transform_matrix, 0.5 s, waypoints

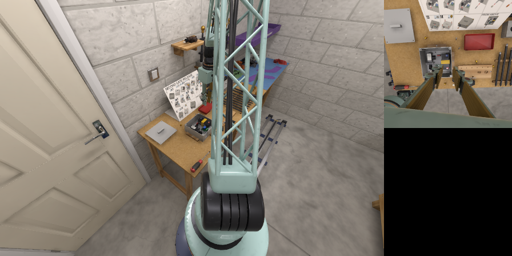R 464 -546 1066, 0 0 -100, -17 -98 0, 34. Base. Head -51 47. Camera 30 149 1653, 43 -53 -73, -77 -64 0
matrix: 0.985 -0.173 -0.001 0.464 -0.173 -0.985 -0.004 -0.546 0.000 0.004 -1.000 1.066; gripper: 0.034
base: 0.000 0.000 0.000
head: -0.883 0.820

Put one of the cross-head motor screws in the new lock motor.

matrix: 0.986 -0.166 -0.003 0.544 -0.166 -0.986 0.000 -0.590 -0.003 0.000 -1.000 1.005
